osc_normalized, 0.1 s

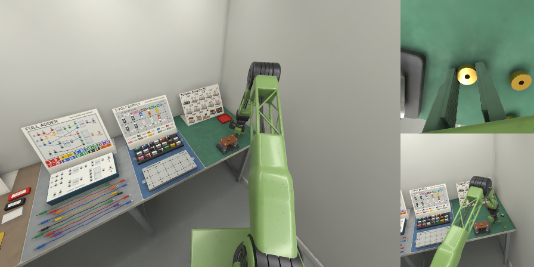R 929 -146 2, 0 0 -100, 84 -54 0, 24. Base. Head -1 44. Camera 22 193 919, 72 -1 -69, -2 -100 0

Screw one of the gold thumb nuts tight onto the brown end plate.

[0.002, 0.000, 0.027, 0.000, 0.000, 0.000, 0.68, 0.000, 0.000, 0.000, 0.000, 0.000]
